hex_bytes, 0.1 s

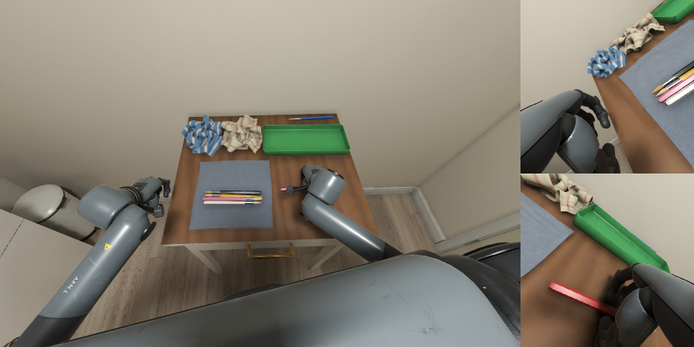R 159 639 365, 1 100 0, 9 0 100, 11, tips 17 27 108, 26 66 109, 6 44 74, -13 40 66. L -294 577 279, -1 100 0, 4 0 -100, 12, tips 18 -27 107, 26 -66 109, 6 -44 75, -13 -40 66. Base. Head -13 56. Camera 1438, 0 83 55, 100 0 0

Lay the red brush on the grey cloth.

800800800800800800F208008198007F97E57FE800800800800800800800800800800800800E0A800800800800800800800800800800800800800800800800800
